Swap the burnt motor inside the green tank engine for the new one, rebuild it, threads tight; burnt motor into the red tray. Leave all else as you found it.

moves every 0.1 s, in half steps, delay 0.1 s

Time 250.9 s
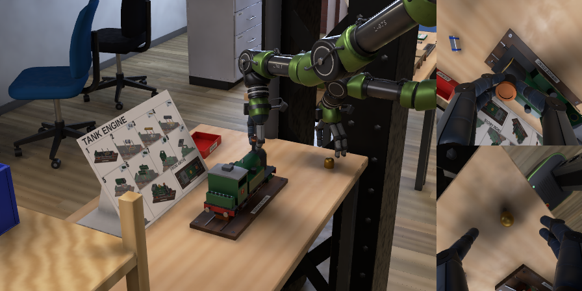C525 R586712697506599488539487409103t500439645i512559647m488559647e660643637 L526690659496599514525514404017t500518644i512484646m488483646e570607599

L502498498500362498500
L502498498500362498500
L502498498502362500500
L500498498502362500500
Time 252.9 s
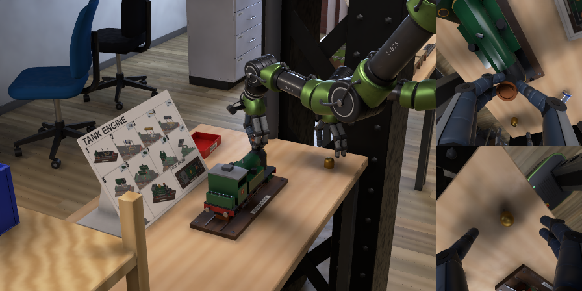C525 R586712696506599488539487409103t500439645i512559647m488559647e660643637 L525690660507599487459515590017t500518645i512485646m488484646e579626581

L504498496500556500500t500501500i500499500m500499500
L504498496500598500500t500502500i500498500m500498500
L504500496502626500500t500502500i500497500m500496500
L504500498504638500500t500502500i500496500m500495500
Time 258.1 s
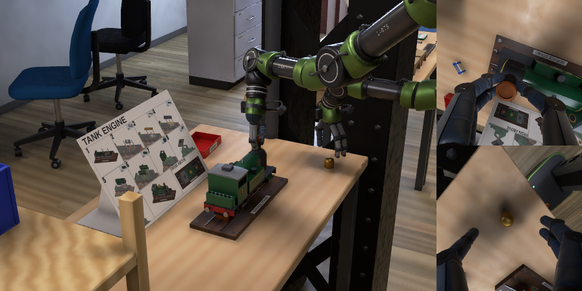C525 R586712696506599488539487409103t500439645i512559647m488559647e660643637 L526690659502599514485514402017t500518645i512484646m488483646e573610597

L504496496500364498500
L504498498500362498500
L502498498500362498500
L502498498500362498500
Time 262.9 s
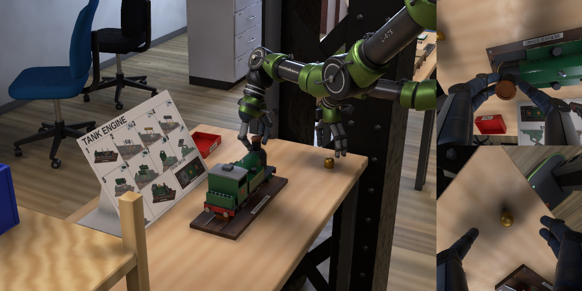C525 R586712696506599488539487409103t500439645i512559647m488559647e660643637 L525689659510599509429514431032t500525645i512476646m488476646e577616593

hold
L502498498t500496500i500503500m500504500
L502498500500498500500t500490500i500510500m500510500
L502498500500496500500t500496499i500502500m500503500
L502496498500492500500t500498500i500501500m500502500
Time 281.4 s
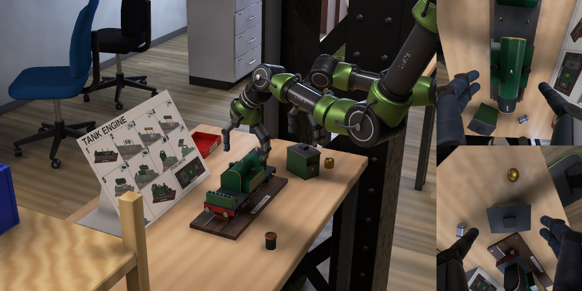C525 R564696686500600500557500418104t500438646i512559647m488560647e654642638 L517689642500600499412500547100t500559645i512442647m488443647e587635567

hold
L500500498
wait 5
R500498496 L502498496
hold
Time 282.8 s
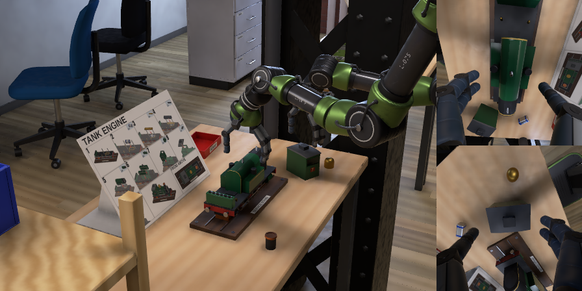C525 R564696686500600500557500418104t500438646i512559647m488560647e654642638 L517689642500600499412500547100t500559645i512442647m488443647e587635567

L500552498
L500546498
L502538498
L502524498
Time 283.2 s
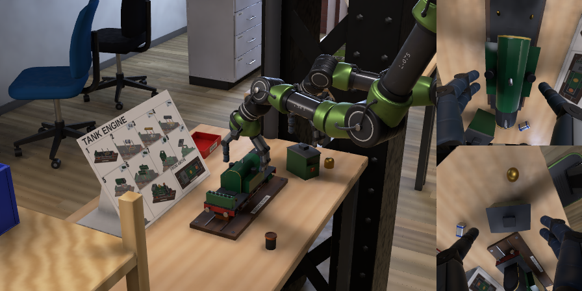C525 R564696686500600500557500418104t500438646i512559647m488560647e654642638 L517698642500600500412500547100t500559645i512442647m488443647e587635567

L502516498
L502508498
hold
hold
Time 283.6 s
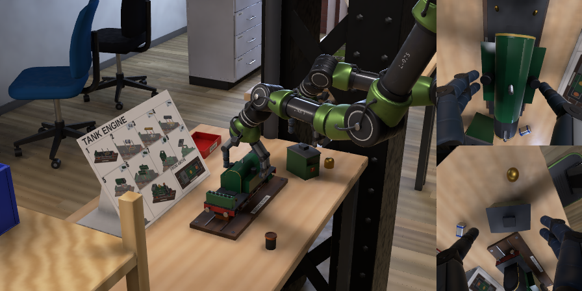C525 R564696686500600500557500418104t500438646i512559647m488560647e654642638 L517702642500600500412500547100t500559645i512442647m488443647e586634567

hold
Rt500507500i500491500m500492500 Lt500491500i500509500m500508500
Rt500511500i500488500m500488500 L502500498t500487500i500512500m500511500
Rt500511500i500488500m500488500 L502502498t500487500i500512500m500511500
Rt500511500i500488500m500488500 Lt500498500i500501500m500501500
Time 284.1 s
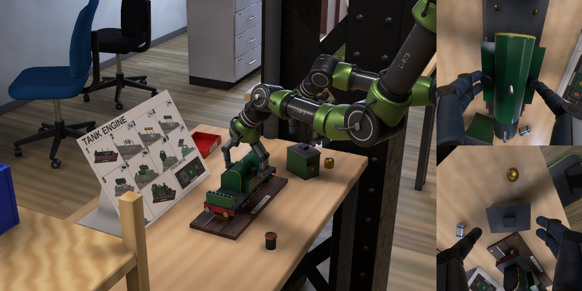C525 R564696686500600500557500418088t500446646i512551647m488551647e654642638 L517702642500600500412500547085t500552645i512450646m488450647e586634567

Rt500511500i500488500m500488500 L502502498t500491501i500506501m500505501
Rt500511500i500488500m500488500 Lt500482500i500512500m500511500
Rt500511500i500488500m500488500 L502504498t500476499i500518500m500517500
Rt500512500i500488500m500488500 Lt500477498
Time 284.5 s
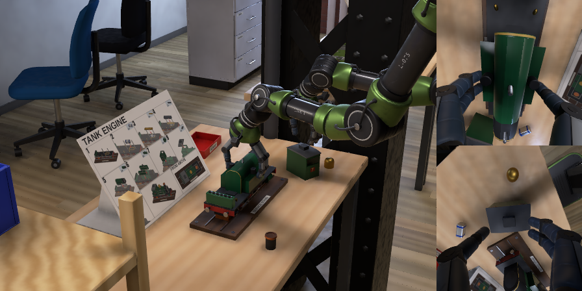C525 R564696686500600500557500418061t500459646i512537647m488538647e654642638 L517702642500600500412500547083t500550645i512450647m488450647e586634567

Rt500511500i500495500m500495500 L502506498t500475497i500520499m500519499
Rt500505500i500495500m500495500 L502504496
Rt500502499i500498500m500498500 L502494496
R498498496t500508498i500492499m500492499 L504478496t500476498
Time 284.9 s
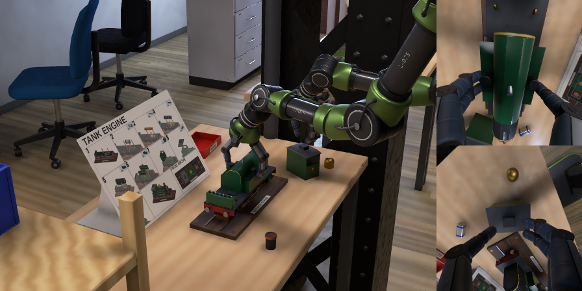C525 R564696686500600500557500418042t500470646i512529647m488529647e654642638 L517702643500600500412500547082t500549645i512450647m488450647e586634567

R487496485500496500500t500504499i500498499m500498499 L502452496
R472492470500490500500t500510498i500494499m500494499 L502424498
R451486451500482502500t500498501i500502501m500502501 L502406498
R431482436500478502500m500502501 L500402496
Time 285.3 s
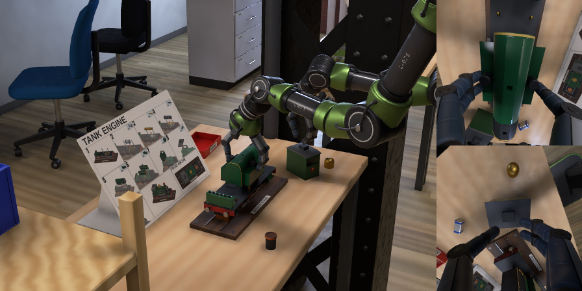C525 R561696683501600500560500420030t500477644i512524646m488524646e653642638 L517694642500600500412500547082t500549645i512450647m488450647e587635566

R418482430500474500500 L493406482500494500500
R414482425500472500500 L480416463500486500500
R412482425500472500500t500499500i500501500 L464440432500472500500
R414480423500472502500 L449468405500462500500
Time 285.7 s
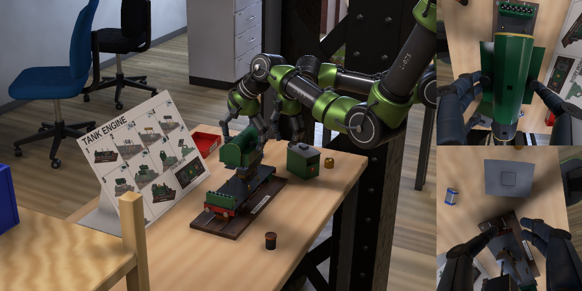C525 R547693671500600500572500430037t500473646i512526647m488527647e645641639 L515679639500600501410499543082t500549645i512450647m488450647e587635566

R414480423500472502500 L444494387500456500500
R416480423500472502500 L440510383500454500500
R422482428500474500500 L440518383500454500500
R429482436498478500500 L440522385498452500500
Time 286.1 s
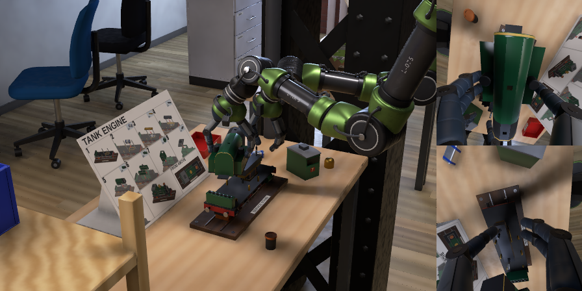C525 R531690658500600501582500443037t500472645i512527647m488527647e633638638 L504678620500600501402500518082t500549645i512450647m488450647e586636560

R445486451498482502500 L442526385498454500500
R460490464498486502500 L442530387498454500500
R479498481 L442534387500454500500
R492504492 L444538389500454500500
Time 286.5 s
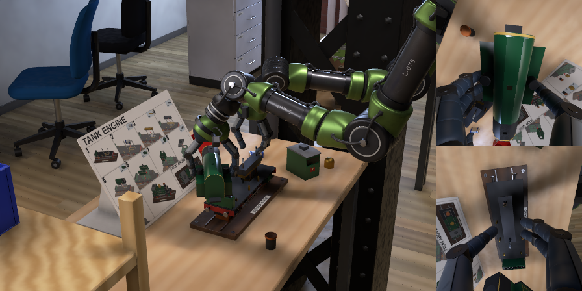C525 R521688650500600500588500452037t500472645i512527647m488527647e624634637 L493683600500600501401500490082t500549645i512450647m488450647e584637555

R502508498 L446546393500456502500
R504506500 L447556397498458502500
L451570405498462502500
L455582413498466500500
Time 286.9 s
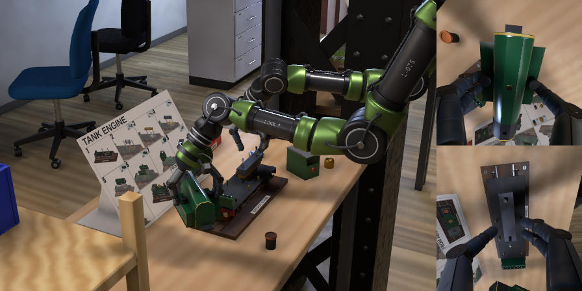C525 R521689649500600500588500453037t500472645i512527647m488527647e623634636 L483693581500600501407501463082t500549645i512450647m488450647e580636552

L466596432498472500500
L475604451500478502500
L488594471500488502500
L495576488
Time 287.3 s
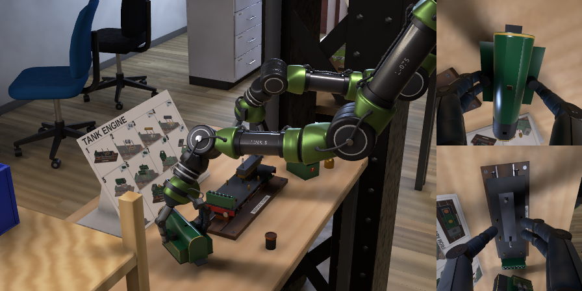C525 R520689649500600500588500453037t500472645i512527647m488527647e623634636 L477710569501600501414501448082t500549645i512450647m488450647e572633551

L502550498
L504530502
L504512502
Lm500520499
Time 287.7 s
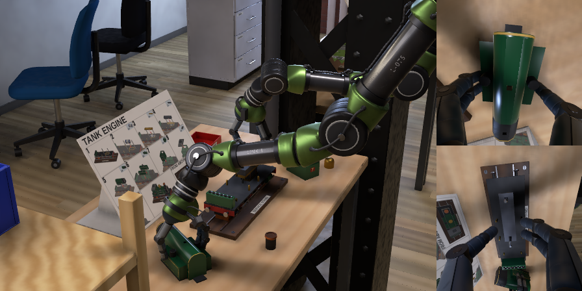C525 R521689649500600500588500453037t500472645i512527647m488527647e623634636 L476719568500600500415500448082t500549645i512450646m488450647e568631551

hold
hold
hold
hold
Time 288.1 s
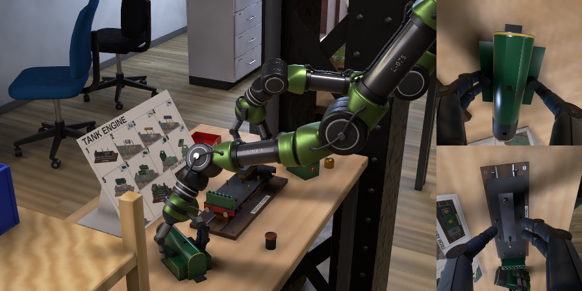C525 R521689649500600500588500453037t500472645i512527647m488527647e623634637 L476719568500600500415500448082t500549645i512450646m488450647e567631552

R502500502
hold
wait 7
R500510500 Lt500479498i500519499m500518499
R498522498 L504504500t500490500i500508500m500508500
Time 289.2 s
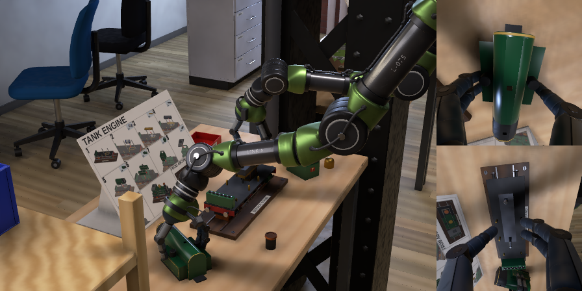C525 R521689649500600500588500453037t500472645i512527647m488527647e623634637 L476719568500600500415500448082t500549645i512450646m488450647e567631552

R498536498 Lt500501500i500499500m500499500
R500542500 L504502502t500502500i500498500m500498500
R502538500 Lt500503500i500498500m500498500
R502530500 L504494502t500503500i500497500m500497500
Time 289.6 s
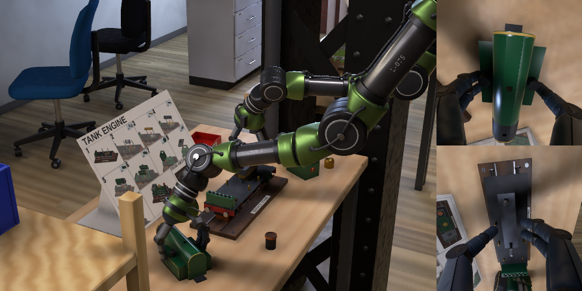C525 R520696649500600500588500453037t500472645i512527647m488527647e622633637 L476719568500600501415500448087t500551645i512448646m488448647e567631552

R504518500 L506476500t500509500i500493500m500493500
R504512500500502500500 L506458500t500507500i500495500m500494500
R504506500 L504436500m500497500
R502502500500500500500 L504424500
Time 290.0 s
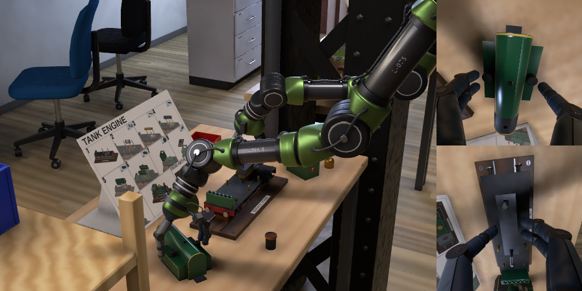C525 R520699649500600500588500452037t500472645i512527647m488527647e622633637 L476715568500600501415500448100t500559645i512442646m488442647e569632551

L502430500
L502446500
L502470500
hold
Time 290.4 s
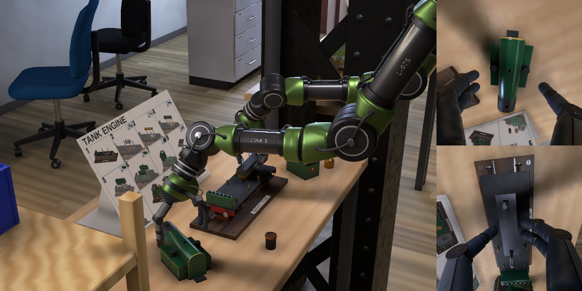C525 R520699649500600500588500453037t500472645i512527647m488527647e622633637 L476704568500600501415500448100t500559645i512442646m488442647e573634550

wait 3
L504498500
R504498500
R506498500
hold
hold
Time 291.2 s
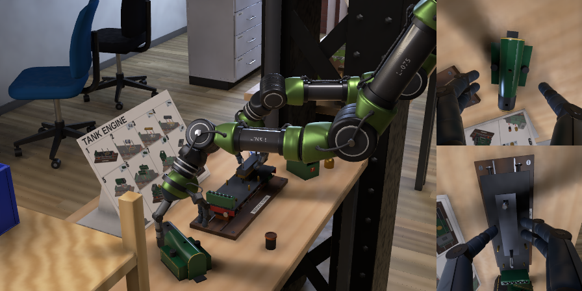C525 R520699649500600500588500453037t500472645i512527647m488527647e622633636 L476703568500600501415500448100t500559645i512442646m488442647e573634550

hold
R502500500t500504500i500495500m500495500 L502498500500498500500t500494501i500505500m500504500
Rt500512500i500487500m500488500 Lt500486501i500513500m500512500
R502502500t500512500m500488500 Lm500512500
Rt500506498i500495498m500495498 Lt500489500i500513500m500512500
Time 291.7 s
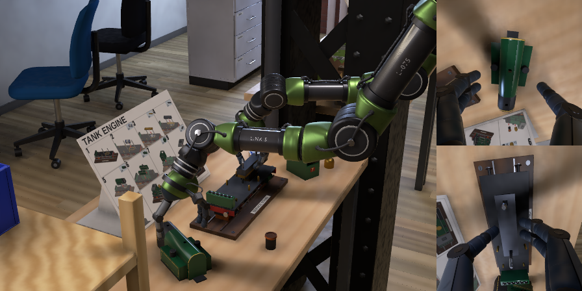C525 R520700649500600500588500453029t500476646i512523647m488522647e622633636 L476703568500600501415500447090t500554646i512447646m488446647e573634550

R504502500t500512495i500491496m500491496 Lt500489500i500512500m500512500
R504504500t500520490i500485493m500485493 Lt500489500i500512500m500512500
Rt500522490i500484494m500484494 Lt500488500i500512500m500512500
Rt500522490i500482493m500482493 L504496502500502500500t500488500i500512500m500512500
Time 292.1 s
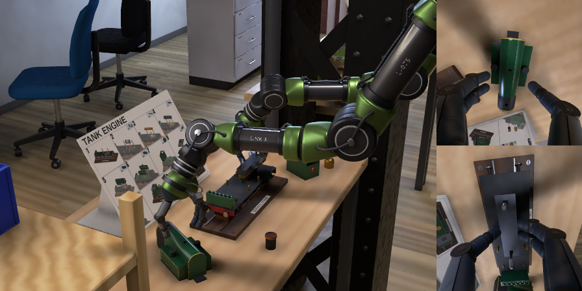C525 R520700649500600500588500453022t500480645i512519646m488519646e622633637 L476703568500600501415500447060t500539646i512462646m488461647e573634550

R504490500m500482494 L513486519500508500500t500497499i500502500m500502500
R504478500 L526474541500516500500t500489497i500508498m500508498
R504464500 L542468574500526500500t500496500i500504500m500505500
R504450500 L557466597500536500500t500491498i500507499m500507499
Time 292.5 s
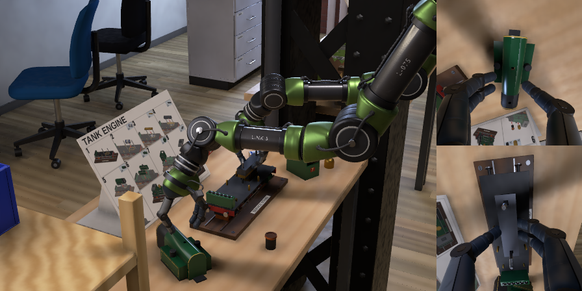C525 R520699649501600500588499453022t500480644i512519646m488519646e622633637 L478702571500600501413500451042t500529645i512471646m488470646e574634550

R504446500 L566470614500542500500t500501501i500501501m500501501
R504444500 L568472618500544500500t500495499i500504499m500504499
R506444498 L568476620500544500500t500503502i500499501m500500501
R514448499 L566476620500544500500t500503501
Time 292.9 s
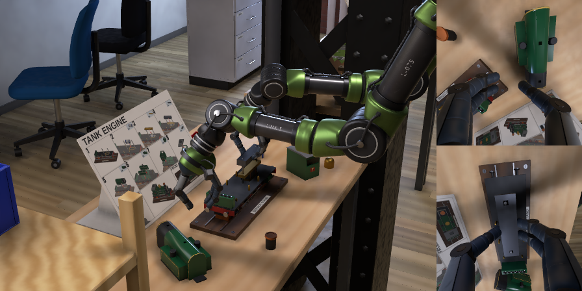C525 R520691649500600500588500453022t500480644i512519646m488519646e623634636 L488697589500600500404500472031t500524645i512476646m488475646e581636553

R546472496500504500500 L568478620500544500500
R580500494500506500500 L568480620502544500500
R607530492500508500500 L568480620502544500500
R617548492500508500500 L568480620502546500500
